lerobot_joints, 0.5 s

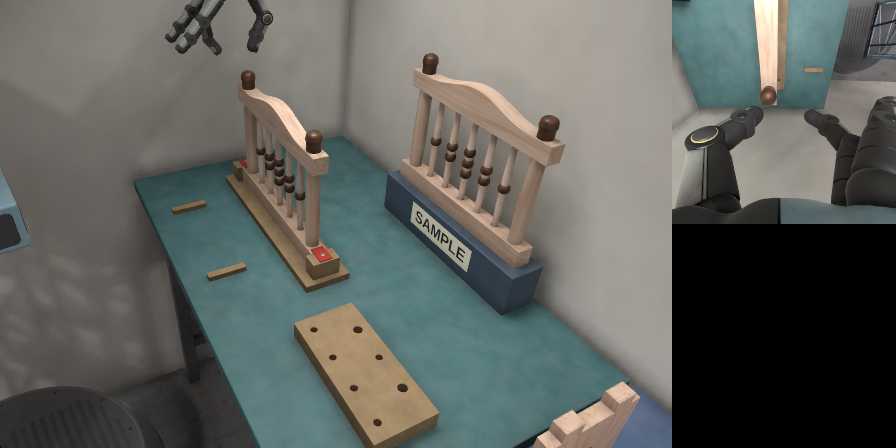R joints 30 31 58 100 -27 68 -137, 667 136 377, -5 0 -100, -99 13 5, 56, tips 0 -41 176, 30 120 161, 0 39 178, -30 124 157. Torso joints 536. Base. Camera 146 -923 758, 49 64 -59, 81 -59 4
{"j1.pos": 30.1, "j2.pos": 31.3, "j3.pos": 58.0, "j4.pos": 99.7, "j5.pos": -26.8, "j6.pos": 67.8, "j7.pos": -136.7, "grip.pos": 37, "thumb_x.pos": 0.0, "thumb_y.pos": -40.7, "thumb_z.pos": 175.9, "index_x.pos": 30.3, "index_y.pos": 119.8, "index_z.pos": 161.3, "middle_x.pos": 0.0, "middle_y.pos": 38.9, "middle_z.pos": 178.2, "ring_x.pos": -30.3, "ring_y.pos": 124.1, "ring_z.pos": 157.5, "t1.pos": 535.6, "forward.pos": 0.0, "left.pos": 0.0, "turn_left.pos": 0.0}

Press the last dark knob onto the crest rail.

{"j1.pos": 32.2, "j2.pos": 28.2, "j3.pos": 59.8, "j4.pos": 102.4, "j5.pos": -24.5, "j6.pos": 67.6, "j7.pos": -137.0, "grip.pos": 37, "thumb_x.pos": 0.0, "thumb_y.pos": -41.2, "thumb_z.pos": 176.0, "index_x.pos": 30.3, "index_y.pos": 125.4, "index_z.pos": 156.8, "middle_x.pos": 0.0, "middle_y.pos": 38.8, "middle_z.pos": 178.3, "ring_x.pos": -30.3, "ring_y.pos": 124.4, "ring_z.pos": 156.9, "t1.pos": 535.6, "forward.pos": 0.0, "left.pos": 0.0, "turn_left.pos": 0.0}
